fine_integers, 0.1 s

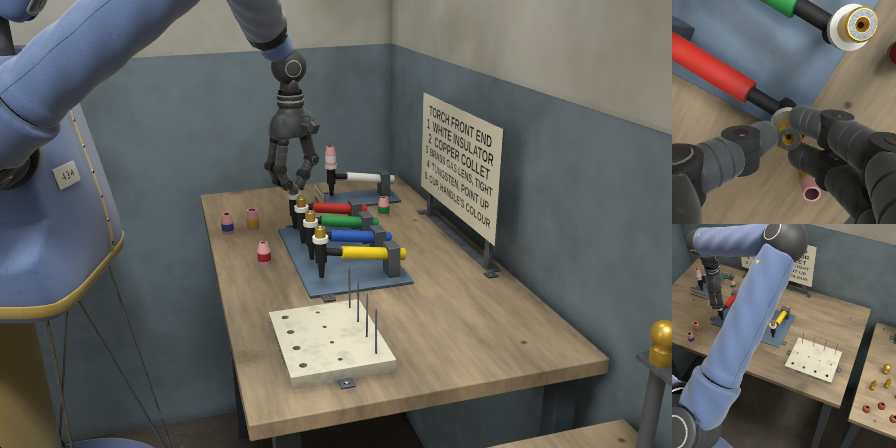R 559 217 136, 0 0 -100, -72 -69 0, 7, tips 0 -16 177, 15 12 178, -15 14 177. Base. Camera 731 -1221 611, -5 93 -37, 100 4 -2
55917,21749,13644,28846,-12344,-10,654,0,-1570,17676,1517,1240,17772,-1517,1427,17707,0,0,0

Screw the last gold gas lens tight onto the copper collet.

55836,21650,13660,25585,-18189,-28,0,0,-107,17053,1517,146,17305,-1517,577,17407,-2,-1,3
